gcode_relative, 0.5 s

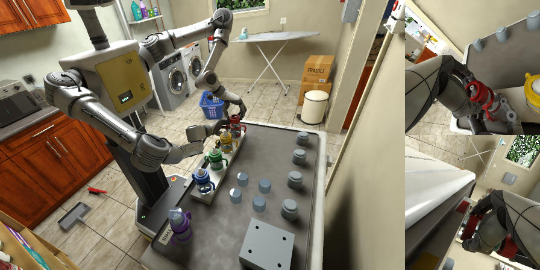R 523 233 52, 90 32 -30, -33 94 0, 50, tips 13 18 134, 25 84 135, 7 84 135, -11 84 131. L 524 235 145, 0 0 -100, -89 -45 0, 45, tips 14 -22 134, 25 -84 136, 7 -83 136, -12 -76 131. Base. Camera 853 -501 658, -48 64 -60, 86 49 -16

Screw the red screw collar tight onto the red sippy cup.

T1 G91 G1 X0.0 Y0.0 Z0.0 A0.0 B0.0 C0.0 S35.5
T1 M100 (thumb) -1.0 -1.7 0.2
T2 G91 G1 X4.6 Y-0.6 Z-4.6 A0.0 B0.0 C0.0 S30.4
T2 M100 (thumb) 0.0 1.0 1.0
